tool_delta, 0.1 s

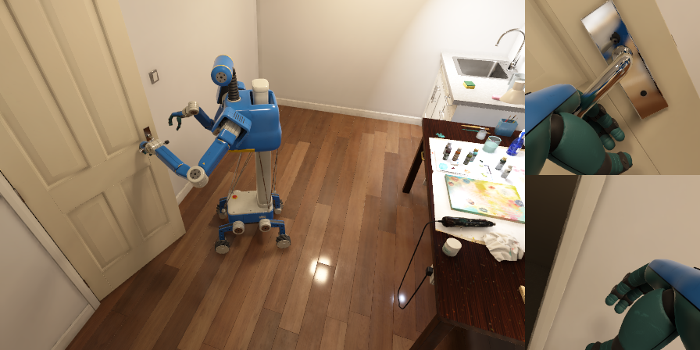R -638 1074 1810, -39 91 -13, -78 -25 57, 51, tips 15 14 125, 21 79 125, 4 80 125. L -741 1092 1524, -20 91 37, 82 37 -44, 15, tips 15 -32 124, 21 -62 125, 4 -62 125. Base. Camera 1272, -1 65 76, 100 2 0

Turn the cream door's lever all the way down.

R500500501500500500499t500500500i500500500m500500499 L480546474505490509500t500500500i500499499m500501499 B500500500
